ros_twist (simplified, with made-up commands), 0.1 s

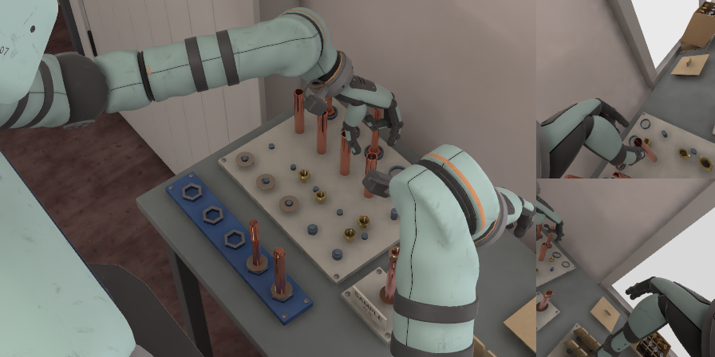R 449 -131 269, 0 0 -100, 100 0 0, 81, tips 13 -10 103, 18 89 104, 3 90 105. L 558 144 115, -10 -23 -97, -92 38 0, 24, tips 13 -14 105, 13 -65 106, 5 -36 62. Base. Camera 2 -404 998, 35 52 -78, 79 -61 -4

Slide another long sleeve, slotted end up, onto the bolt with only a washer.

right_twist: {linear: {x: -0.003, y: 0.001, z: 0.001}, angular: {x: 0.00, y: 0.00, z: 0.00}}
right_gripper: {position: 0.081}
right_thumb: {thumb_x: 0.000, thumb_y: 0.000, thumb_z: 0.000}
right_index: {index_x: 0.000, index_y: 0.000, index_z: 0.000}
right_middle: {middle_x: 0.000, middle_y: 0.000, middle_z: 0.000}
left_twist: {linear: {x: -0.003, y: 0.003, z: -0.010}, angular: {x: 0.02, y: -0.03, z: -0.01}}
left_gripper: {position: 0.024}
left_thumb: {thumb_x: 0.000, thumb_y: 0.000, thumb_z: 0.000}
left_index: {index_x: 0.000, index_y: 0.000, index_z: 0.000}
left_middle: {middle_x: 0.000, middle_y: 0.000, middle_z: 0.000}
cmd_vel: {linear: {x: 0.000, y: 0.000}, angular: {z: 0.00}}
